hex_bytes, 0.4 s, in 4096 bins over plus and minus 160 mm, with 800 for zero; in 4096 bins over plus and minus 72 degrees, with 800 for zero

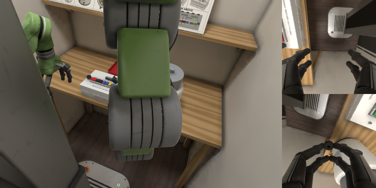R 34 511 511, 23 97 1, 0 -1 100, 18, tips 18 -17 147, 18 17 146, -18 6 143, -18 -6 142. L -322 483 533, -1 100 1, -34 0 -94, 99, tips 18 58 147, 18 -58 147, -18 -57 147, -18 58 146. Base. Camera 1442, 6 68 73, 100 -8 0

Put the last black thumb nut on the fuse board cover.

85E8297D68057F47FFF7F80080080080080080080080080080080080078D7FC81780080D80036F80080080080080080080080080080080080080AB54800
